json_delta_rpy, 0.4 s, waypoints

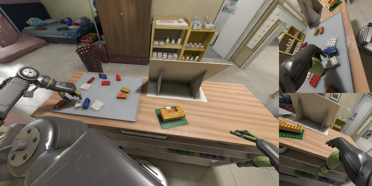R 390 -241 73, 15 39 -91, 91 31 29, 96, tips 15 -12 123, 21 106 124, 4 106 125, -13 107 122, -28 104 102. L 171 579 61, 1 0 -100, -79 62 0, 26, tips 15 -18 125, 15 -75 126, 6 -43 74, -10 -40 66, -21 -39 59. Base. Head 33 47. Camera 85 45 510, 57 38 -73, 55 -84 0

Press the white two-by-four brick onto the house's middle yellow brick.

{"right": {"position": {"x": 0.0, "y": -0.1, "z": 0.0}, "rotation": {"roll": 0.1, "pitch": 0.0, "yaw": 0.0}}, "left": {"position": {"x": 0.4, "y": -1.5, "z": -12.4}, "thumb": {"thumb_x": 0.0, "thumb_y": 0.6, "thumb_z": 0.2}, "index": {"index_x": 0.6, "index_y": 0.1, "index_z": -0.1}, "middle": {"middle_x": 0.0, "middle_y": -0.2, "middle_z": 0.3}, "ring": {"ring_x": -0.1, "ring_y": 0.1, "ring_z": 0.0}, "little": {"little_x": 0.3, "little_y": 0.0, "little_z": 0.1}}}
